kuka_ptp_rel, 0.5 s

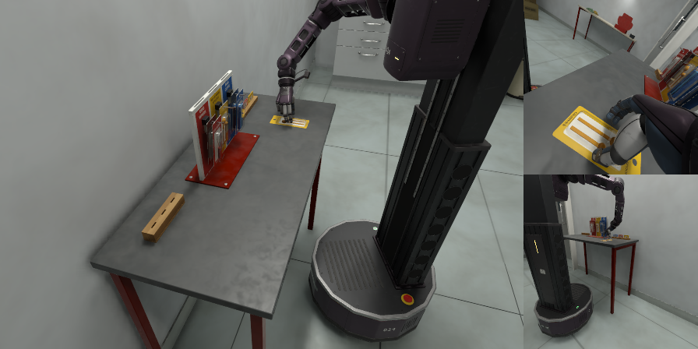R joints 61 71 -112 84 144 -40 -94, 336 -309 808, -19 8 -98, 37 93 1, 49, tips 13 8 105, 20 70 105, 5 70 105, -8 34 55, -18 33 50. Torso joints 740. Base. Camera 534 864 1459, -5 -78 -62, -100 7 -1

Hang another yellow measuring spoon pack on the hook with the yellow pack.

PTP_REL {A1 -2.22, A2 -1.30, A3 0.64, A4 -1.50, A5 0.88, A6 0.99, A7 -1.52}
GRIP(36.5)
SET_thumb({thumb_x 0.1, thumb_y 1.0, thumb_z 0.0})
SET_index({index_x 0.0, index_y -8.6, index_z 0.0})
SET_middle({middle_x 0.0, middle_y -7.3, middle_z 0.0})
